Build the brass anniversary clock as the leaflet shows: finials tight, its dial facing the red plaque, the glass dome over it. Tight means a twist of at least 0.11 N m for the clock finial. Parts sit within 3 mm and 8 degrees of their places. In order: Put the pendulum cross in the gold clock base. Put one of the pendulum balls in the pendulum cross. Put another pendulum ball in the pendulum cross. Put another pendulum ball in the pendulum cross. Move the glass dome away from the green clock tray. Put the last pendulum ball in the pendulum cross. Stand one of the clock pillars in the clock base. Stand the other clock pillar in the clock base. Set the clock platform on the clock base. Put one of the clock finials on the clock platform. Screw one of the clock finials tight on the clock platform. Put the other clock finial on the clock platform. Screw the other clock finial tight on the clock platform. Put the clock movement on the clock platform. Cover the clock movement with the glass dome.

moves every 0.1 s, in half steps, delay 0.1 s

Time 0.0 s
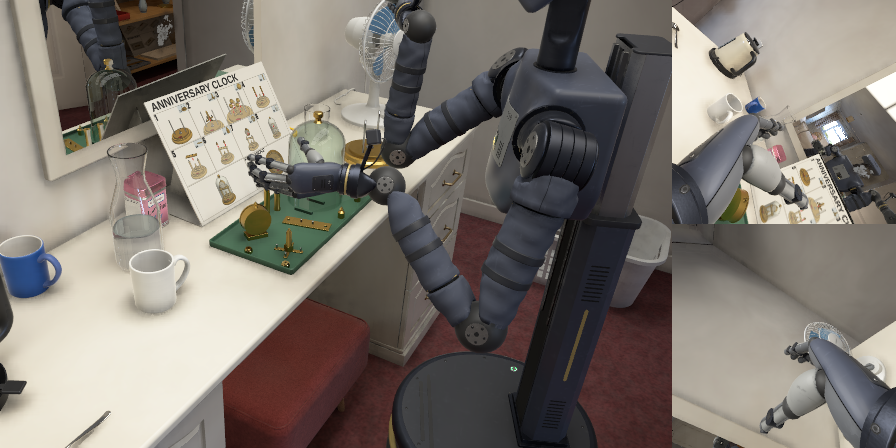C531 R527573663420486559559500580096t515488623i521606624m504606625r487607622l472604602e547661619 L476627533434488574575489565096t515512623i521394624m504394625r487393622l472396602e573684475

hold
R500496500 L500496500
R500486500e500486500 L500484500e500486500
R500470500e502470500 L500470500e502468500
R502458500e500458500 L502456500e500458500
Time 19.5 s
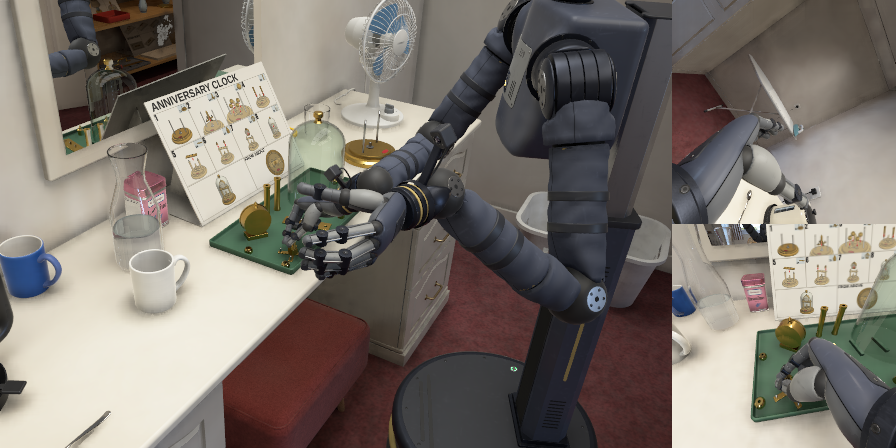C531 R482678536450578462440500580000t515544624i517554625m507544564r490541558l479540552e565646602 L494596418401488489490490599096t515512623i521394624m504394625r487393622l472396602e601649455

R500486500t501515494i502486494r499501499l500501499
R500494500t502517493i503484493r499501499
Rt502518492i503482492r500501499l500501499
Rt503519492i504481492r500502499
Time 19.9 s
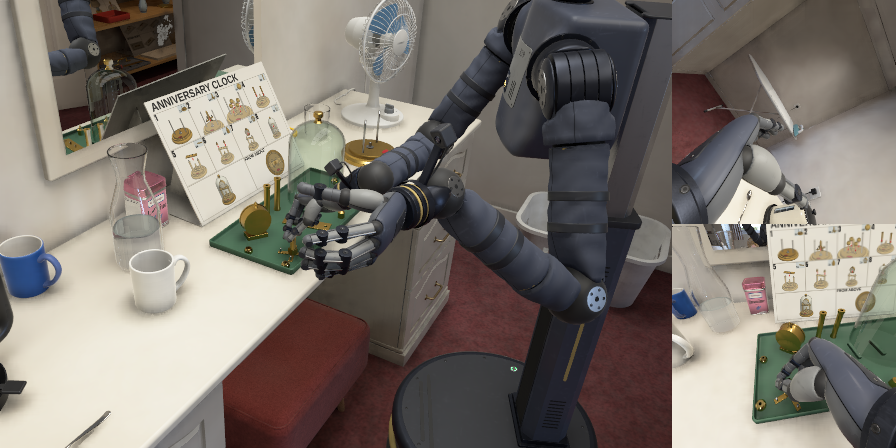C531 R482677536450578462440500580000t515545624i520553625m507545563r490542556l478542551e564646602 L494596418401488489490490599096t515512623i521394624m504394625r487393622l472396602e601649455

Ri502482491r500501500
Rt502510495i500488494m500500502r500500502l500499501
Rt501494500i500503499m500500504r500498506l501498505
Rt501484501i498512501m499500508l501497506
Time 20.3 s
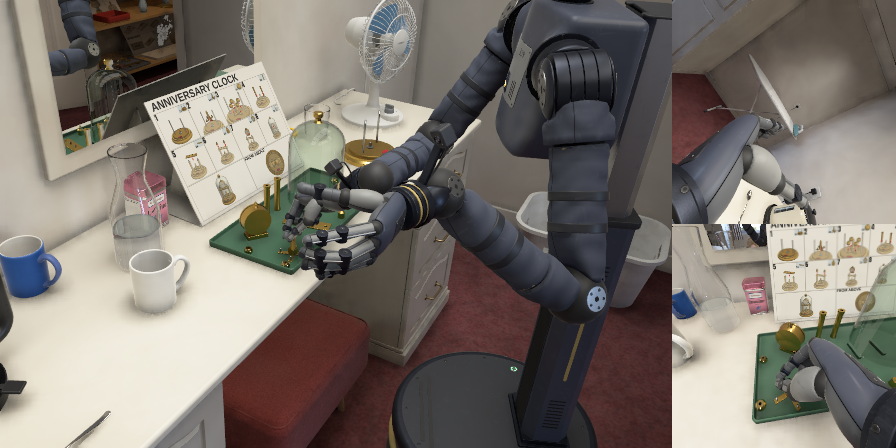C531 R483677536450578462440500580000t515543623i518554625m507545565r490542558l478541552e564646602 L494596418401488489490490599096t515512623i521394624m504394625r487393622l472396602e601649455

Rt500484501i497513501r500499507l501498507
Rm500500504
Rm500500502r500499503l500500503
Rt500498500m500500502r500500502
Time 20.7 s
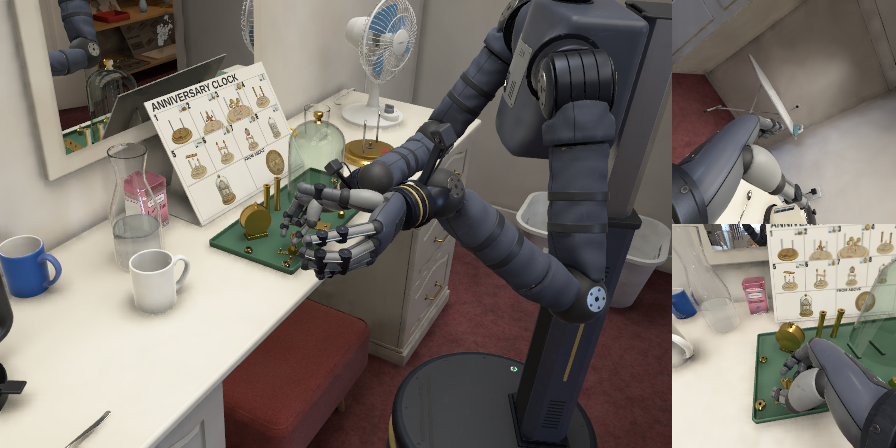C531 R483677536450578462440500580012t515528624i515566626m506545572r490540565l479539559e564646602 L494596418401488489490490599096t515512623i521394624m504394625r487393622l472396602e601649455

hold
Rm500499501
R500498500m500499501
R500490500
R500482500
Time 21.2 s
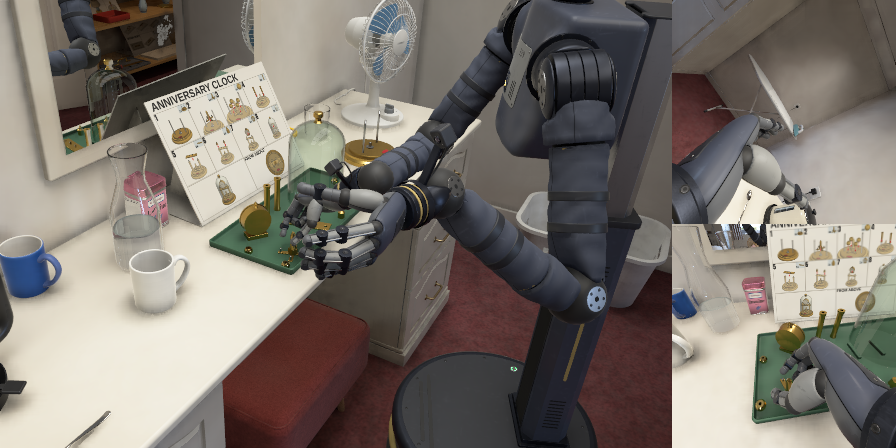C531 R483676536450578462440500580013t515527624i515566626m506544574r490541566l479539560e564646602 L494596418401488489490490599096t515512623i521394624m504394625r487393622l472396602e601649455

R500476500
R500478500
R500486500
hold
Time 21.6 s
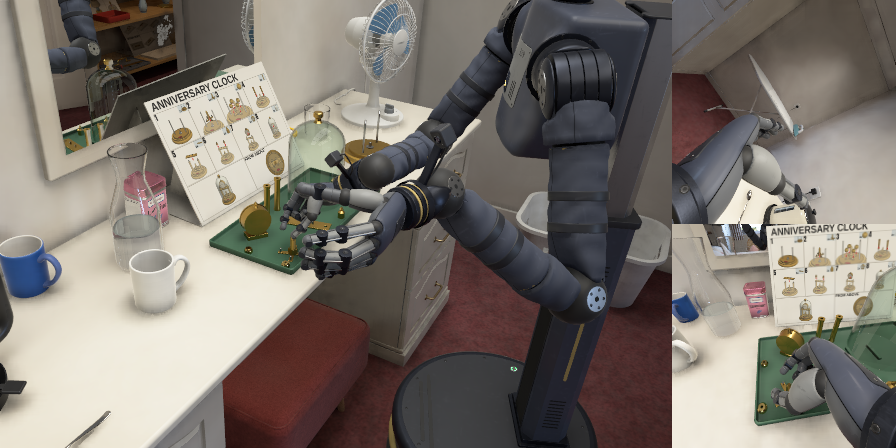C531 R483672536450578462440500580013t515527624i515566626m506544574r490541566l479539560e564646602 L494596418401488489490490599096t515512623i521394624m504394625r487393622l472396602e601649455

hold
hold
R507494509
R515488515
R524494524500498500500
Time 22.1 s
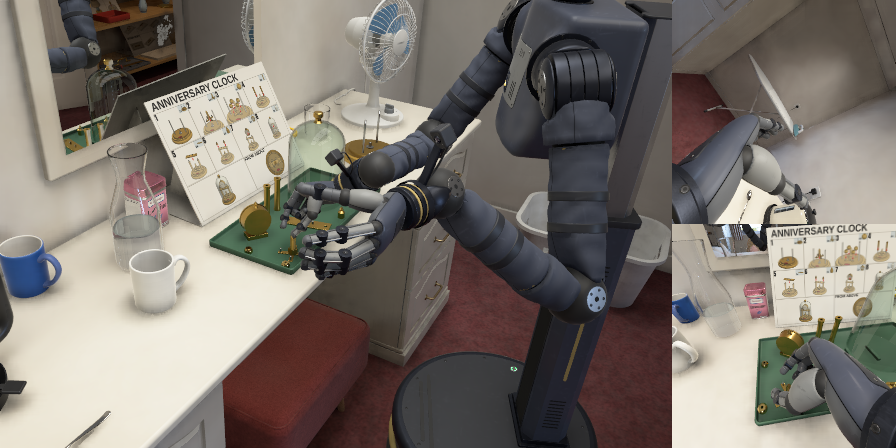C531 R484670538450578462440500580013t515527624i515566626m506544574r490541566l479539560e565646604 L494596418401488489490490599096t515512623i521394624m504394625r487393622l472396602e601649455

R532504527e517508536
R530510525500498500500
R523510518500498500500
R513508509
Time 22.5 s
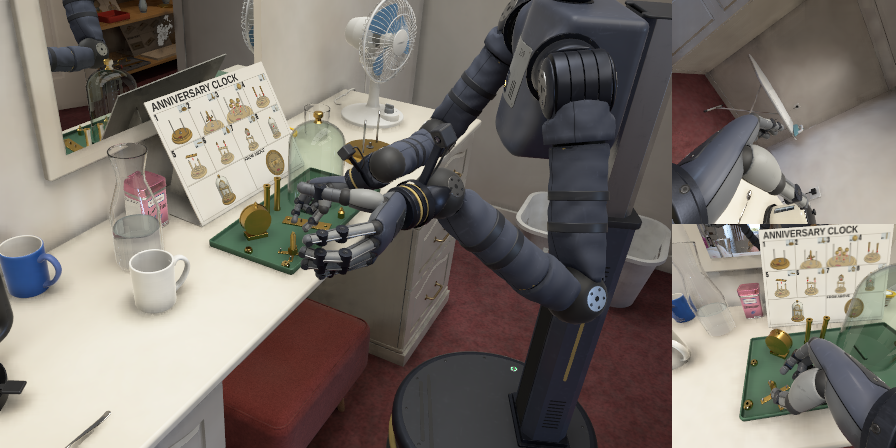C531 R490671542451578461438500579013t515527624i515566626m506544574r490541566l479539560e568648611 L494596418401488489490490599096t515512623i521394624m504394625r487393622l472396602e601649455

hold
R500500500
hold
R498502500
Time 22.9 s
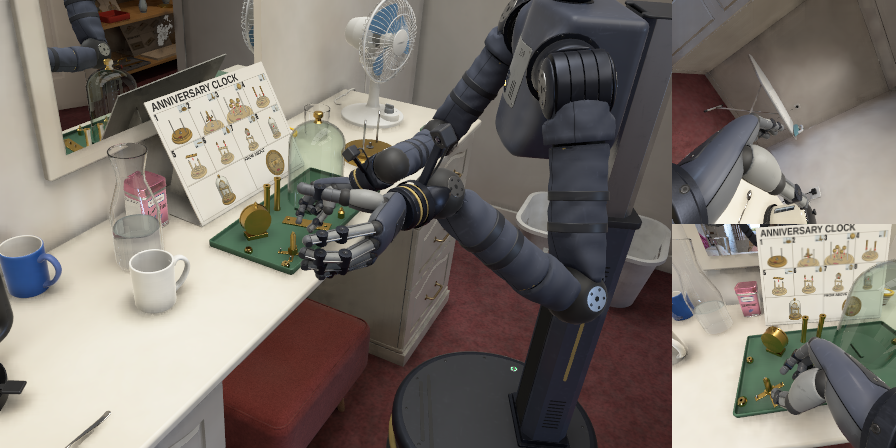C531 R491672543451578461438500579013t515527624i515566626m506544574r490541566l479539560e569648611 L494596418401488489490490599096t515512623i521394624m504394625r487393622l472396602e601649455

R490512495
R483526489
R479532486
R479532486
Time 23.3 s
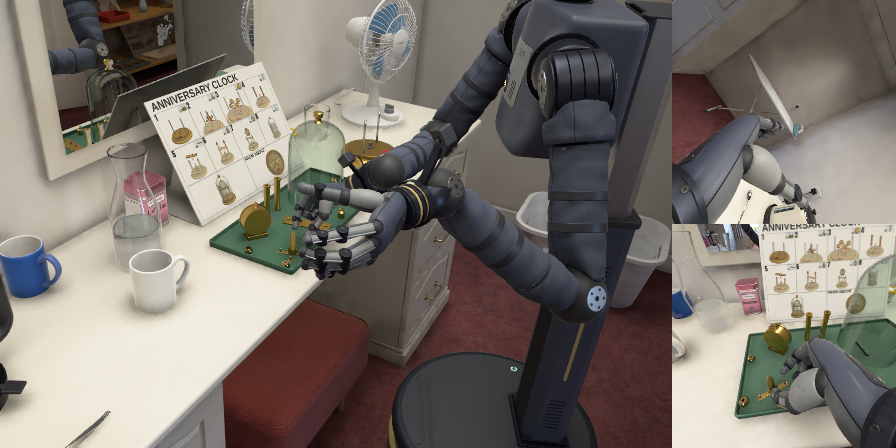C531 R487677541451578462438500579013t515527624i515566626m506544574r490541566l479539560e568648608 L494596418401488489490490599096t515512623i521394624m504394625r487393622l472396602e601649455

R485524489
R491518491
R494510496
R496504498
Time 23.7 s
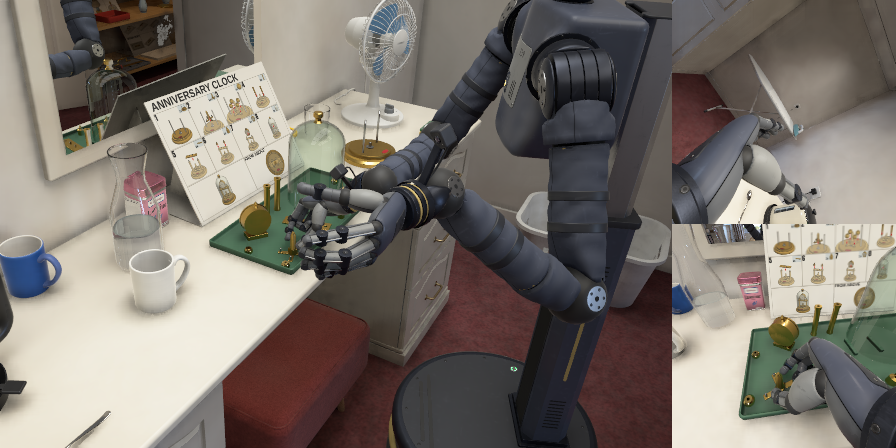C531 R485681539451578461438500579013t515527624i515566626m506544574r490541566l479539560e568648606 L494596418401488489490490599096t515512623i521394624m504394625r487393622l472396602e601649455

hold
hold
Rt500504500i500495500
Rt500505500i500494500
Rt500505500i500493500
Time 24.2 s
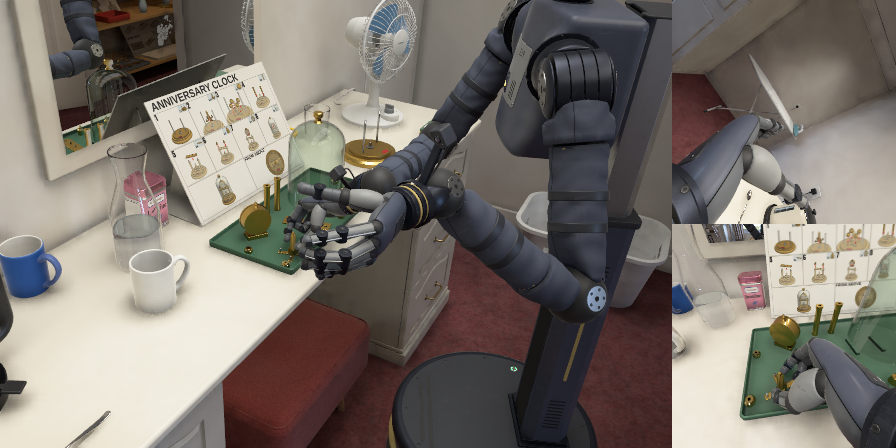C531 R485681539451578461438500579009t515530624i515563626m506544574r490541566l479539560e567648605 L494596418401488489490490599096t515512623i521394624m504394625r487393622l472396602e601649455

Rt500504500i501493500
Rt500504500i501493500
Rt500504500i501493500
Rt500501500i500497499
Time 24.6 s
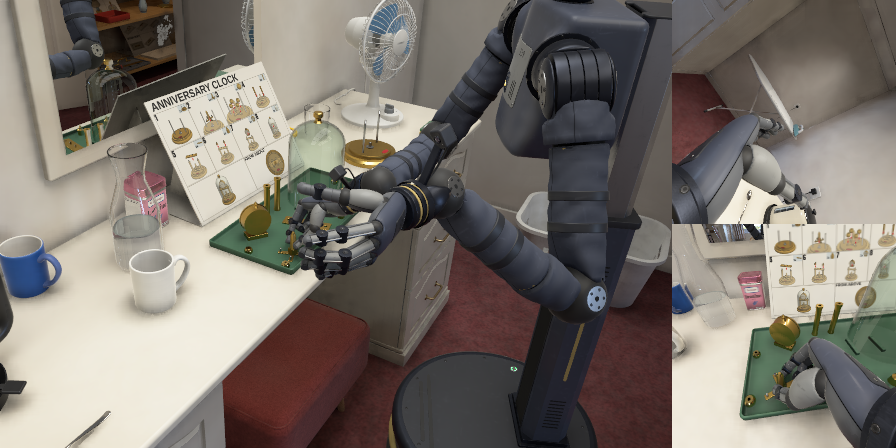C531 R485681539451578461438500579002t515533625i516557627m506544574r490541566l479539560e567648606 L494596418401488489490490599096t515512623i521394624m504394625r487393622l472396602e601649455

Rt500505498i501493497r500500499l500500499
Rt501509497i502489495m500500497r500500497l500500497
Rt501511496i501493496l501500497
Rm500500497r500500497
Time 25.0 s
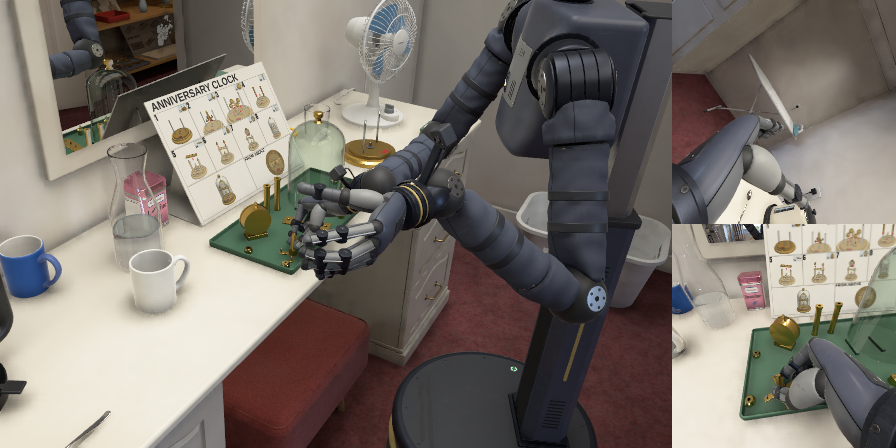C531 R485681539451578461438500579002t515532625i516554626m506544572r490541564l479539558e567648606 L494596418401488489490490599096t515512623i521394624m504394625r487393622l472396602e601649455

Rt501512496i502491496m500500497r500500497l501501497
Rt502516495i503483493m500500497
Rt502512497i503485495m500500497r500500497
R500496500t501507498i501490497m500500497r500500497l500500498
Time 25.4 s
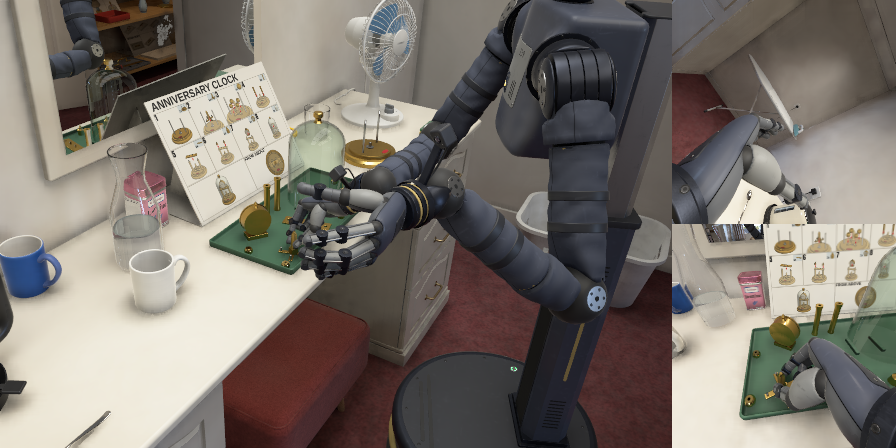C531 R485681539451578461438500579000t515535624i516556625m506544569r490540561l479540555e567648605 L494596418401488489490490599096t515512623i521394624m504394625r487393622l472396602e601649455

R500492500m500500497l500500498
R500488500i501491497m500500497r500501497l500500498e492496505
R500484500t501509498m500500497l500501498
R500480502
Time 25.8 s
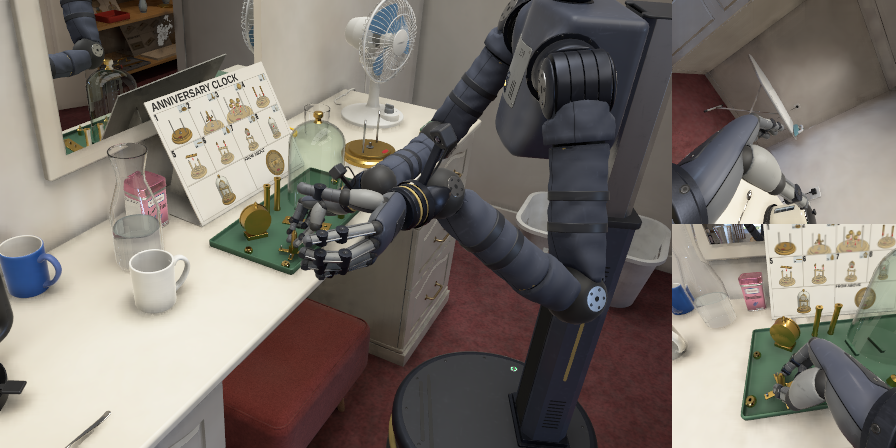C531 R485679539451578461438500579001t515534624i516555626m506544565r490541558l479540552e566647606 L494596418401488489490490599096t515512623i521394624m504394625r487393622l472396602e601649455

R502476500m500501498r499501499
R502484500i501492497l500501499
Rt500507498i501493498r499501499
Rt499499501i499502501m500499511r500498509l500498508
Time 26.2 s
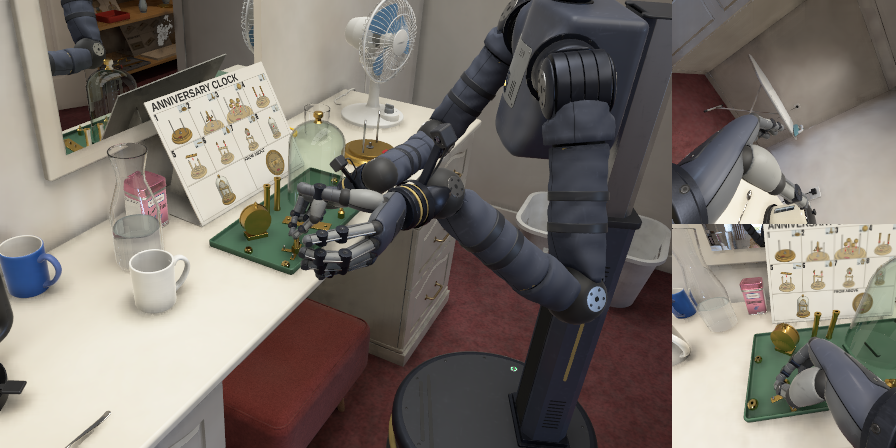C531 R485676539451578461438500579000t515539623i517550624m506545563r490542556l478542551e566647606 L494596418401488489490490599096t515512623i521394624m504394625r487393622l472396602e601649455

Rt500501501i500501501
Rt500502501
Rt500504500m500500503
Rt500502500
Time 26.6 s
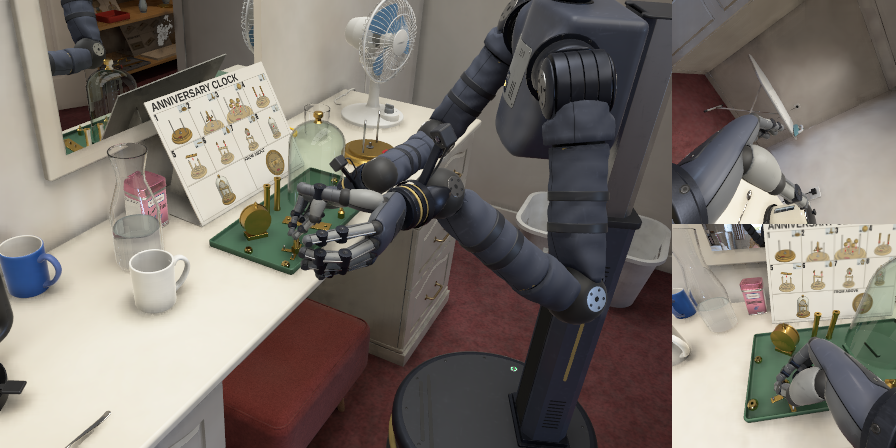C531 R485676539451578461438500579000t515540625i517552626m506544574r490540566l478539559e566647606 L494596418401488489490490599096t515512623i521394624m504394625r487393622l472396602e601649455

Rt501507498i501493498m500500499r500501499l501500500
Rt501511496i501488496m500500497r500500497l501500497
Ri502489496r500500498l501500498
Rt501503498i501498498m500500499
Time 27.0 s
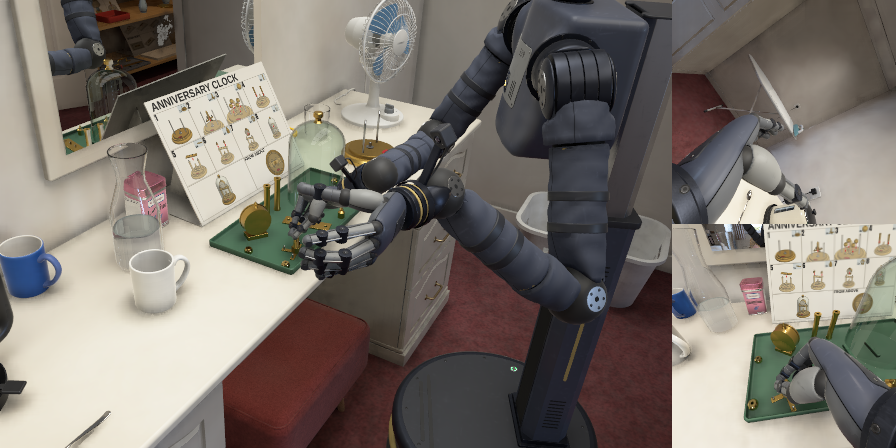C531 R485676539451578461438500579000t515541624i517551625m506544572r490540563l479539557e566647606 L494596418401488489490490599096t515512623i521394624m504394625r487393622l472396602e601649455

Rt501492500i499510500m500500502r500500502l500500502
Rt500486500i497519501m500500503
Ri498515501r500500502
Ri499509500l500500501
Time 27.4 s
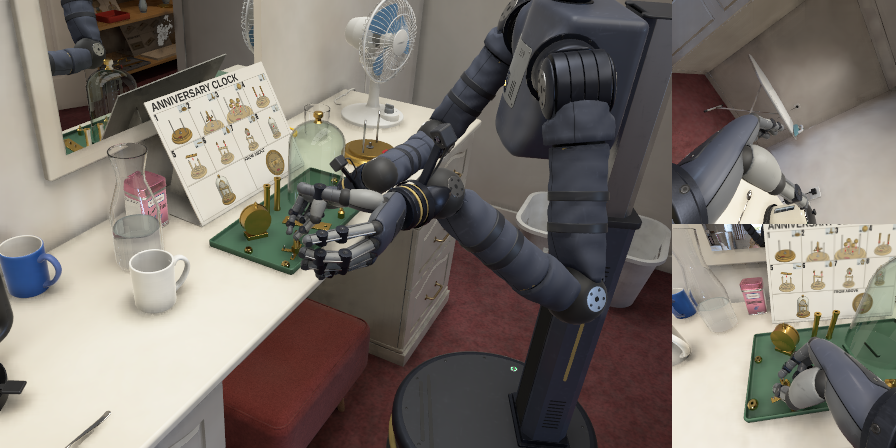C531 R485676539451578461438500579010t515529624i515566626m506544574r490540565l479539559e566647606 L494596418401488489490490599096t515512623i521394624m504394625r487393622l472396602e601649455

hold
hold
Rt500499500
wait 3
R506508504502504496500
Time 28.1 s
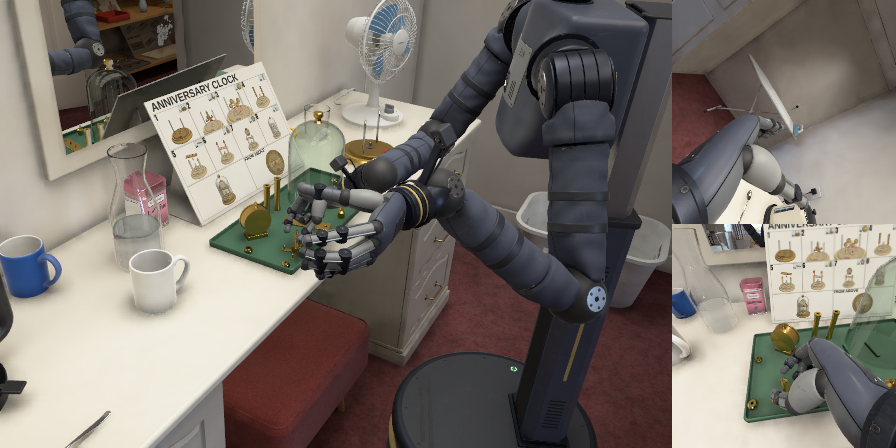C531 R485676539451578461438500579015t515526624i515568625m506544574r490540566l479539559e566647606 L494596418401488489490490599096t515512623i521394624m504394625r487393622l472396602e601649455

R509516507505508492500
R509522507507510491500
R508524505509512491500
R506526502507510491500e494496481
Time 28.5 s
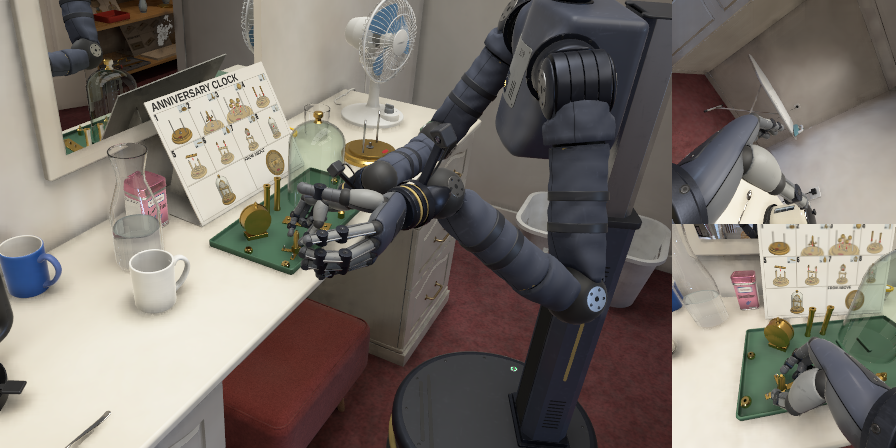C531 R487680541453583469444500583015t515526624i515568625m506544574r490540566l479539559e567648603 L494596418401488489490490599096t515512623i521394624m504394625r487393622l472396602e601649455

R504526502505508492500e489492491
R498522502e486492497
R496516498e488494499
R496510498e494496499
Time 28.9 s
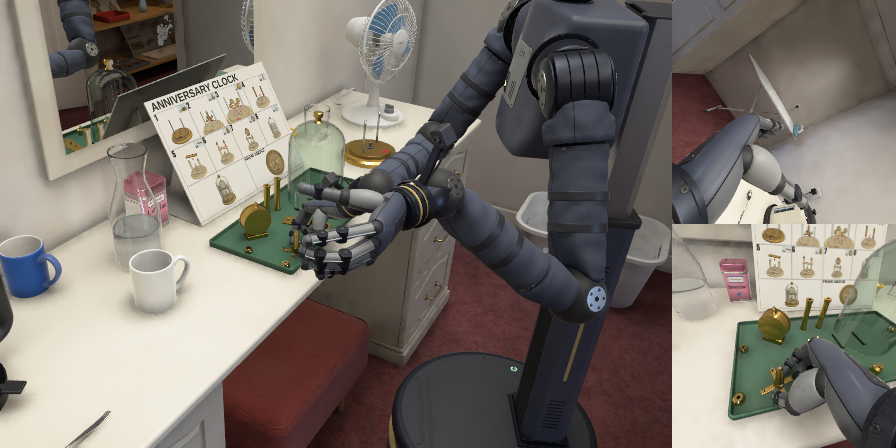C531 R487685541455585472447500585015t515526624i515568625m506544574r490540566l479539559e564646601 L494596418401488489490490599096t515512623i521394624m504394625r487393622l472396602e601649455

R498504498e498498500
R500502500
hold
Rt500504500i500496500
hold
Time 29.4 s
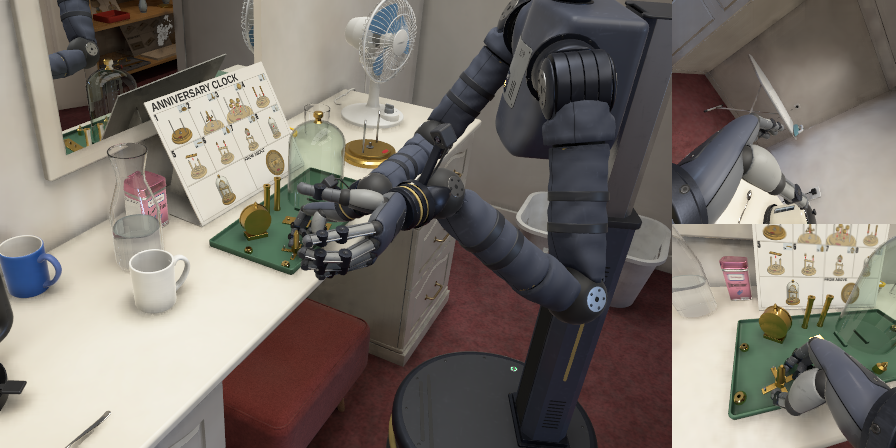C531 R486686541455585472447500585014t515526624i515567625m506544574r490540566l479539559e564646601 L494596418401488489490490599096t515512623i521394624m504394625r487393622l472396602e601649455

Rt500505500i500495500
Rt500504500i500495500
Rt500504500i500495500
Rt500504500i501495500
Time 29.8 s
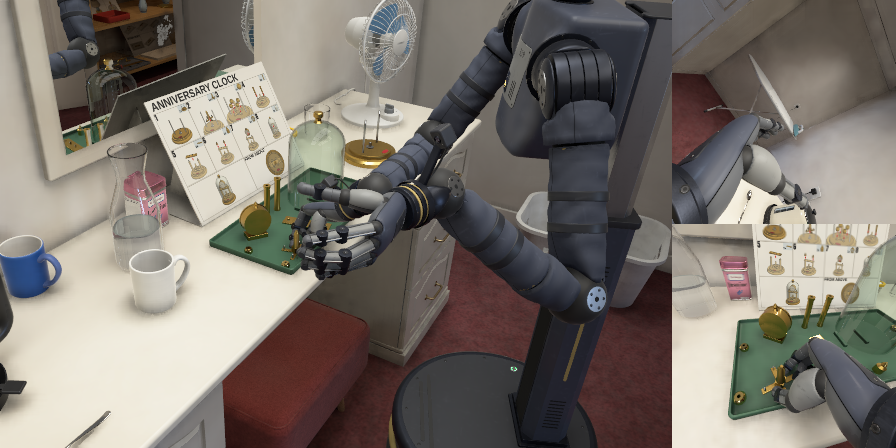C531 R486686541455585472447500585007t515531624i515562625m506544574r490540566l479539559e564646601 L494596418401488489490490599096t515512623i521394624m504394625r487393622l472396602e601649455

Rt500504500i501495500
Rt500501500i500498500
Rt500505498i501494498m500500499r500500499l500500499
Rt500509497i501490496m500500497r500500497l501500497
Rt501510497
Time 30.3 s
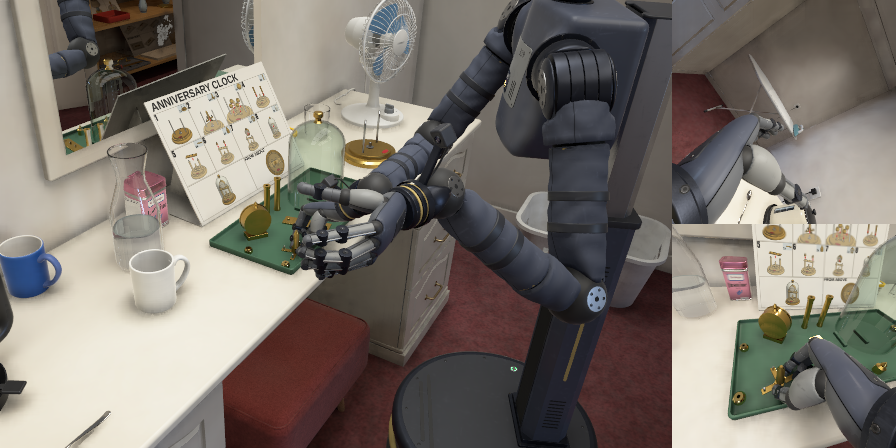C531 R486686541455585472447500585004t515533624i516559626m506544574r490540565l478539559e564646601 L494596418401488489490490599096t515512623i521394624m504394625r487393622l472396602e601649455

Rt501511497i502490497m500500497r500500497
Rm500500497r500500497l501501497
Rm500500497
Rm500500497r500500497
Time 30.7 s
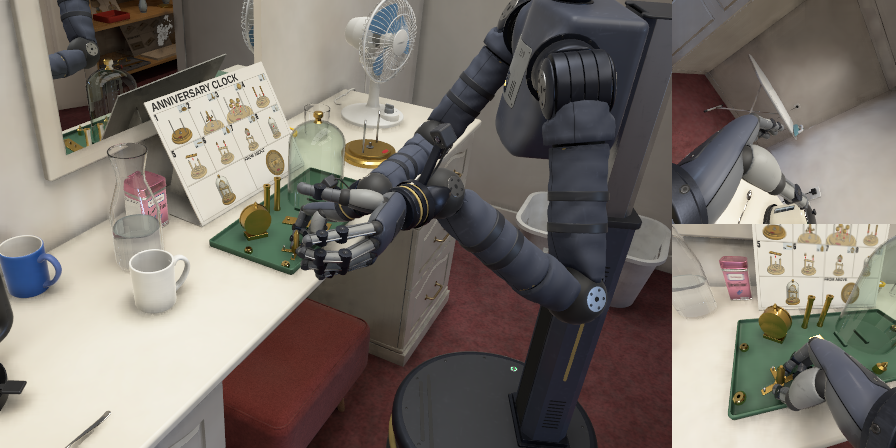C531 R486686541455585472447500585003t515533624i516559626m506544570r490540561l479540555e564646601 L494596418401488489490490599096t515512623i521394624m504394625r487393622l472396602e601649455

Rt501512496i501488495m500500497r500501497l500500498
Rt502519494i503482493m500500497l500500498
R500498500t502520493i503481492m500500497r500501498
R500496500m500500497r500501498l500501499
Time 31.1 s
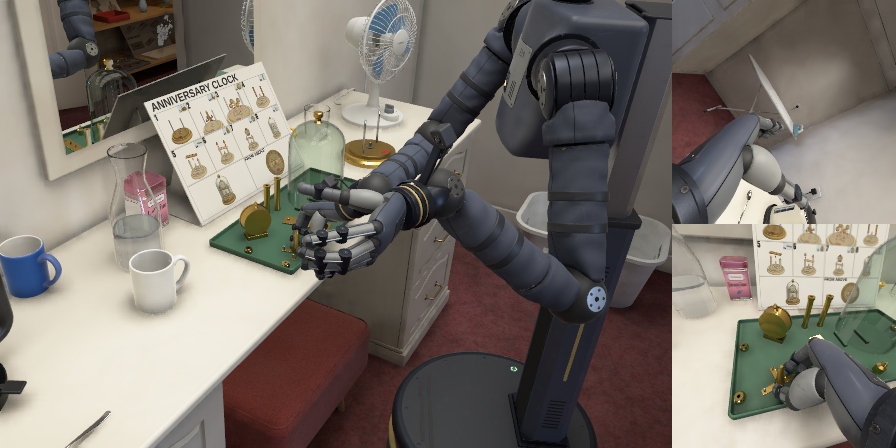C531 R486686541455585472447500585002t515534624i517558625m507544566r490541558l479540553e564646601 L494596418401488489490490599096t515512623i521394624m504394625r487393622l472396602e601649455

R500492500i501480492l500501499
R500488500t503513496i501486495m500501498
R500484500t502508498i501491498r499501499l500501499
R500478500
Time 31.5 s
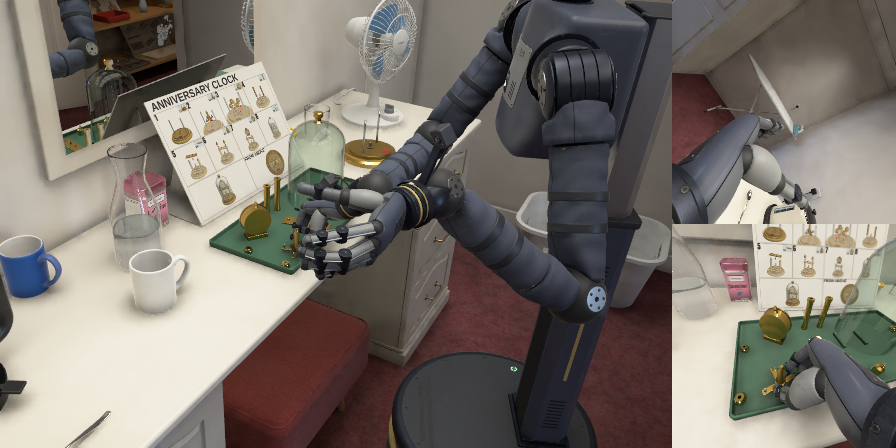C531 R486684541455585472447500585003t515534624i516559626m507545563r490541557l479541552e563646601 L494596418401488489490490599096t515512623i521394624m504394625r487393622l472396602e601649455

R500476500t502509497i502489496r499501499
R500484500t501512496i502487495r500501499
Rt502514495i503486494
Rt502517494i503485494
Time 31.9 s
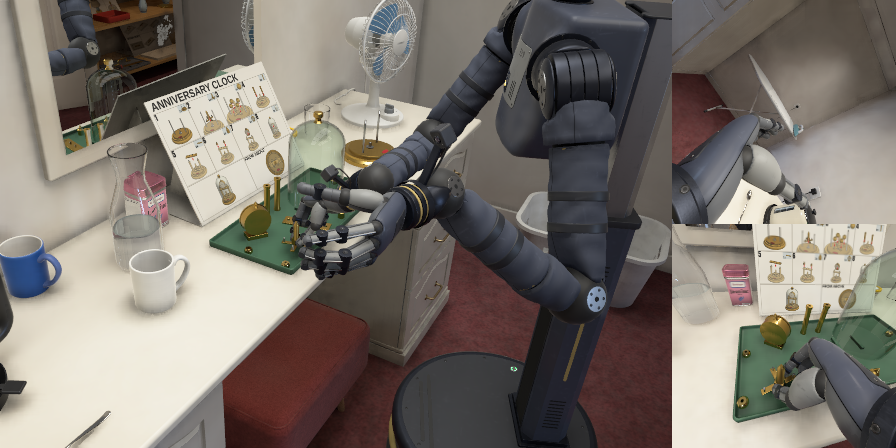C531 R486680541455585472447500585003t516533624i516558625m507545563r490542556l478542551e563645601 L494596418401488489490490599096t515512623i521394624m504394625r487393622l472396602e601649455

Rt502518493i503483493
R502498502t502520493i503481492
R511490515t502519493
R522482530
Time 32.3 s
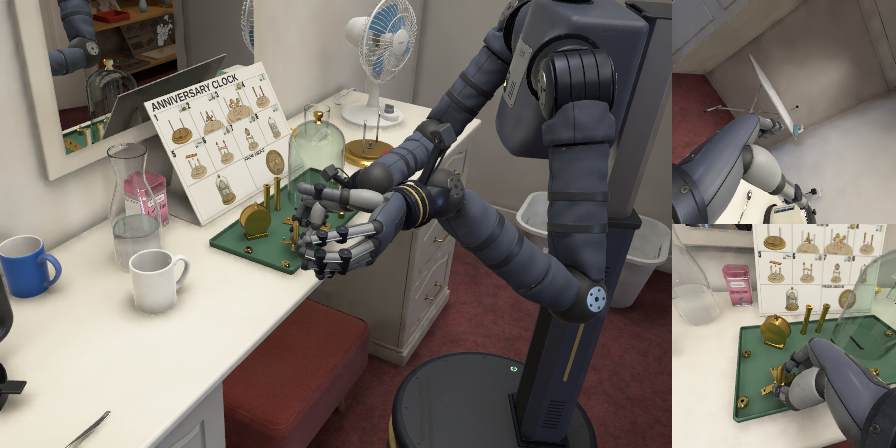C531 R487680542455585472447500585002t515534624i518558626m507545563r490543556l478542551e563646603 L494596417401488489490490599096t515512623i521394624m504394625r487393622l472396602e601649455

R536478545500506500500e516510544
R552478555500510500500e524512548
R565478566500516500500e538516551
R572478574500520500500t505519494e544516552
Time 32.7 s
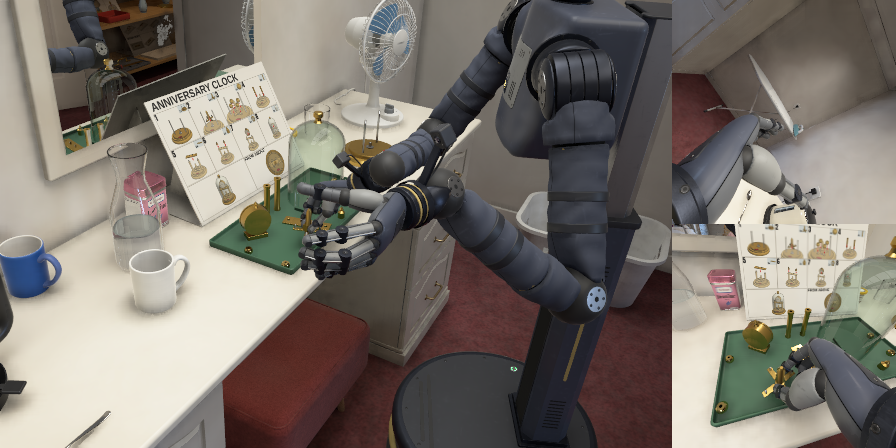C531 R496675551454585474451500587002t515534624i519558626m507545563r490543556l478542551e569648613 L494596418401488489490490599096t515512623i521394624m504394625r487393622l472396602e601649455

R573480580502522500500e548514552
R571486584502524500500e563518543
R567490586500528500500e586524527
R565492590500528500500e603526513
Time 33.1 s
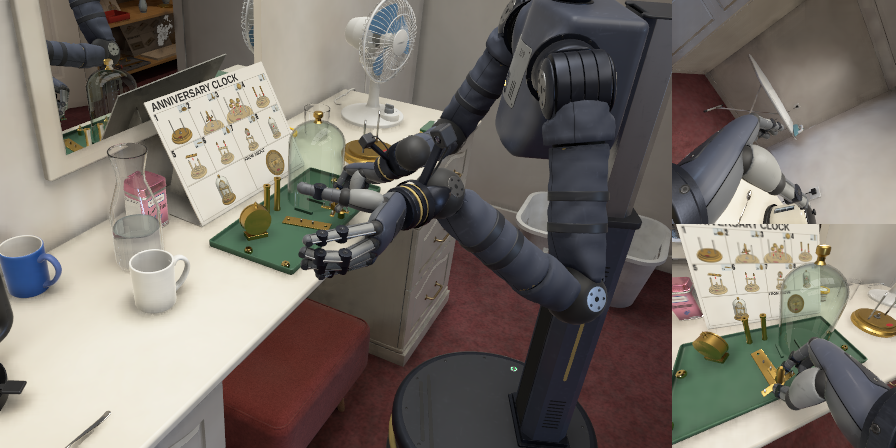C531 R511671569450585482466500594002t516534624i519558626m507545563r490543556l478542551e583652622 L494596418401488489490490599096t515512623i521394624m504394625r487393622l472396602e601649455

R560492591502530500500e610522505
R556494595502530500500t505519493e609516497
R552492597502532500500e607510491
R548490600502532500500e602504483
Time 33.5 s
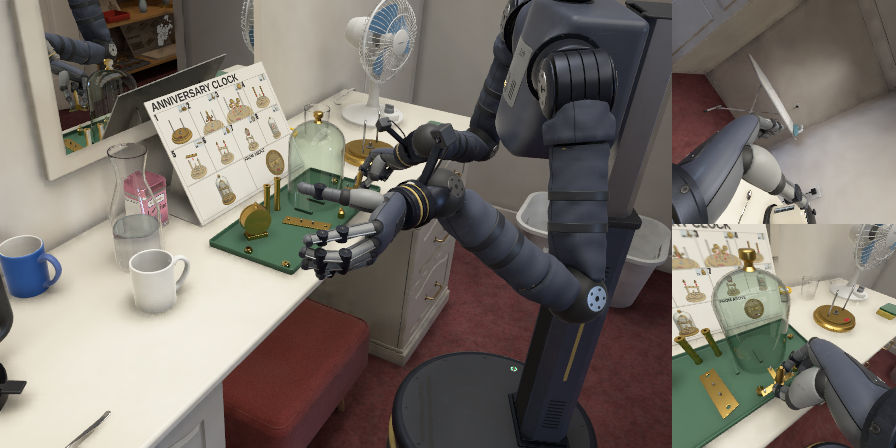C531 R524670589447585493487500599002t516534624i519558626m507545563r490543556l478542551e606656623 L494596418401488489490490599096t515512623i521394624m504394625r487393622l472396602e601649455

R542488600504532500500e593500474
R537484604504532500500e572496476
R529480605502532500500e552496476
R523478606502530500500e529496490
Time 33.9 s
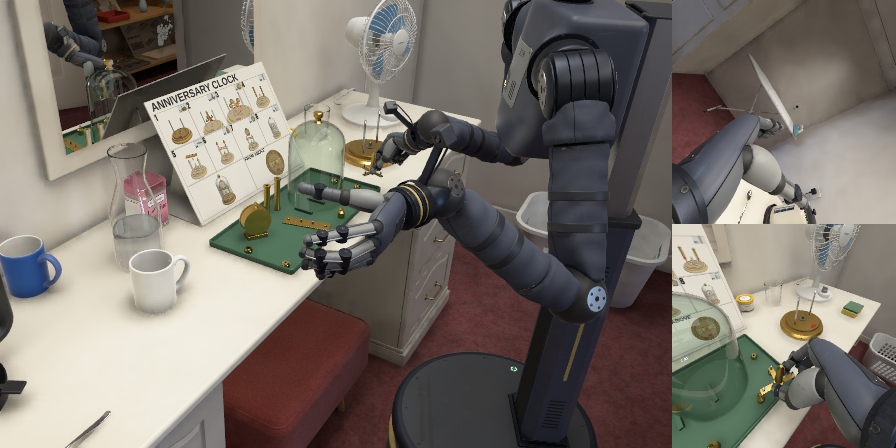C531 R533666612447585506510499599003t518534624i519558626m507545563r490543556l478542551e622655618 L494596418401488489490490599096t515512623i521394624m504394625r487393622l472396602e601649455

R519478606502530498500e511496509
R517480608502528498500e505496510
R519484608502528500500e506498497
R521486606502526500500
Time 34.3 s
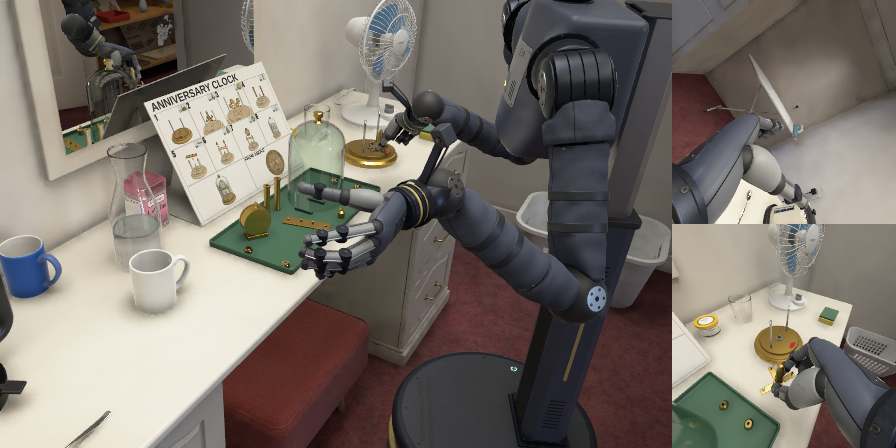C531 R537661638451585519533498594003t518534624i519558626m507545563r490543556l478542551e625655619 L494596418401488489490490599096t515512623i521394624m504394625r487393622l472396602e601649455

R517490606502524500500
R511494605502520500500
R504500595500516500500e488502505
R497506582500512500500e482504498
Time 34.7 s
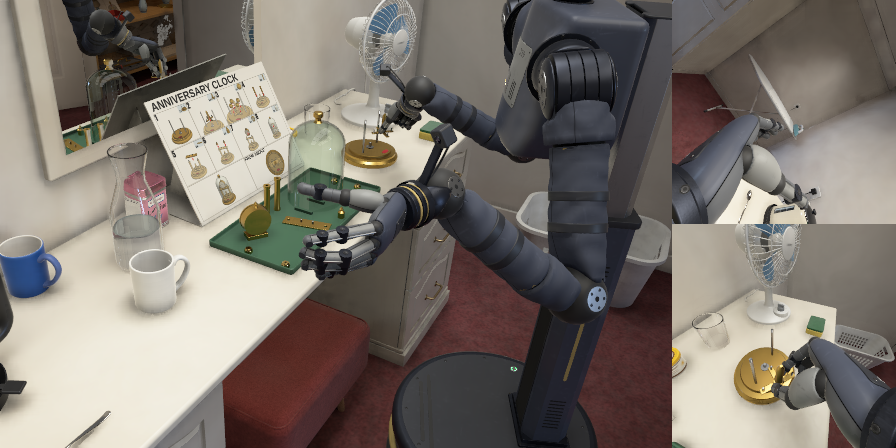C531 R540660658454585526546498589003t518534624i519558626m507545563r490543556l478542551e624654622 L494596418401488489490490599096t515512623i521394624m504394625r487393622l472396602e601649455

R485522563
R474536546502502500500
R469544534t504520493
R472546524
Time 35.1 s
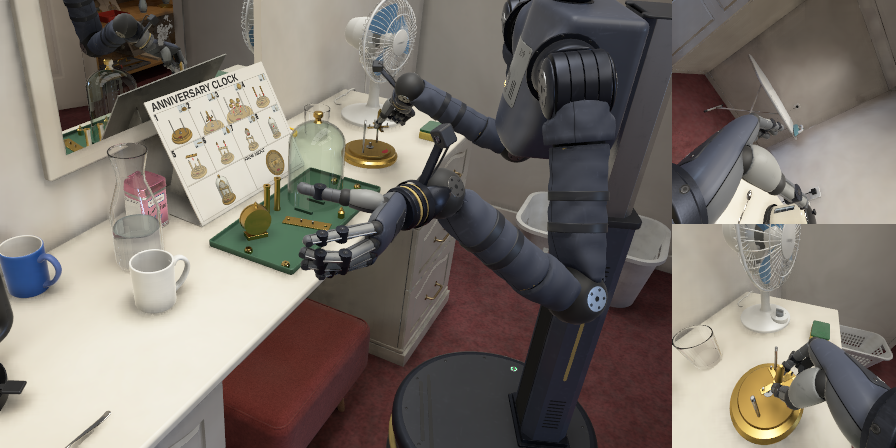C531 R536666671455585527549498587003t518534624i519558626m507545563r490543556l478542551e620655623 L494596418401488489490490599096t515512623i521394624m504394625r487393622l472396602e601649455

R483542513
R494534501
R500518498t503517494i500483494
Rt502515495i499485495r500501500
